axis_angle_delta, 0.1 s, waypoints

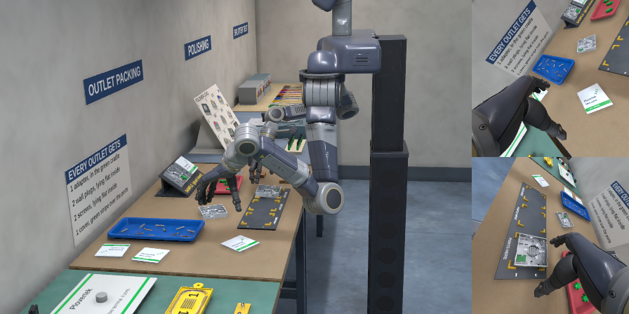R 324 -198 65, 0 0 -100, 41 91 0, 96, tips 15 -13 123, 24 106 124, 7 106 125, -10 41 65, -21 39 60. L 354 360 165, 0 0 -100, -87 50 0, 96, tips 15 12 123, 21 -106 124, 4 -106 125, -13 -107 122, -28 -104 102. Base. Camera -10 1887 756, 20 -94 -28, -98 -19 -4

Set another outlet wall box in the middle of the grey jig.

right position: 2.9 -3.8 0.0; rotation: 0.00 0.00 -1.00 21.3; thumb: 0.0 0.1 0.0; index: 0.0 0.0 0.0; middle: 0.0 0.0 0.0; ring: 0.0 -0.1 0.0; little: 0.0 0.0 0.0
left position: 0.0 0.0 0.0; rotation: 0.01 -0.92 -0.39 0.2
base: -0.1 0.0 0.0
